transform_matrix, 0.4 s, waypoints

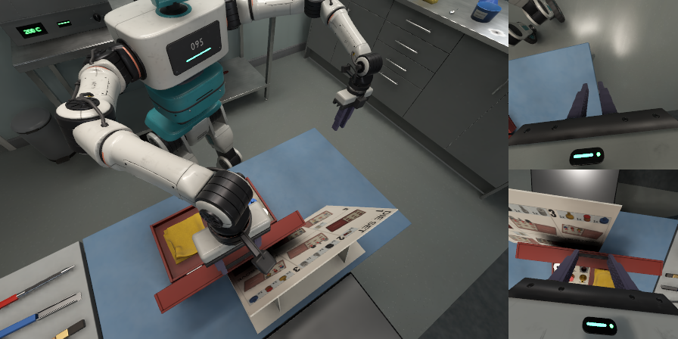R 629 -350 240, 8 -3 -100, -33 -94 0, 70. L 568 302 112, -2 -3 -100, 36 93 -4, 24. Base. Camera 725 -428 783, -34 43 -83, 76 64 2
right matrix: 0.940 -0.330 0.081 0.629 -0.329 -0.944 -0.030 -0.350 0.087 0.002 -0.996 0.240; gripper: 0.070
left matrix: -0.932 0.362 -0.015 0.568 0.362 0.932 -0.035 0.302 0.002 -0.038 -0.999 0.112; gripper: 0.024
base: 0.000 0.000 0.000

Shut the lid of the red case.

right matrix: 0.940 -0.330 0.081 0.623 -0.329 -0.944 -0.028 -0.347 0.086 0.000 -0.996 0.243; gripper: 0.064
